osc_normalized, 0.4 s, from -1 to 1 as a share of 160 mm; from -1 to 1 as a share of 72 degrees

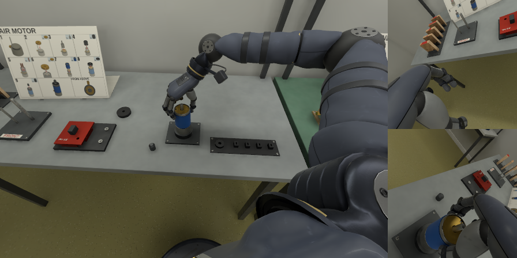R 498 -224 118, -1 -1 -100, 18 98 -1, 51, tips 14 13 124, 24 79 125, 6 79 125, -10 41 57, -21 40 52. L 435 431 222, 0 -1 -100, -100 0 0, 56, tips 15 -11 124, 24 -82 126, 7 -82 125, -10 -41 66, -21 -39 59. Base. Head -31 50. Camera 116 -40 529, 55 -33 -76, -52 -86 0

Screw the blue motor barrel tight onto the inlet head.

[0.003, 0.000, 0.000, 0.002, 0.001, -0.442, 0.26, 0.000, 0.000, 0.000, 0.000, 0.000, 0.000, 0.000, 0.000, 0.000, -0.006, 0.004, -0.002, -0.001, 0.004, -0.006, 0.000, 0.000, 0.000, 0.000, 0.000, 0.000, -0.16, 0.000, 0.000, 0.000, 0.000, 0.000, 0.000, 0.000, 0.000, 0.000, 0.000, 0.000, 0.000, 0.000, 0.000, 0.000, 0.000, 0.000, 0.000, 0.000, 0.000]
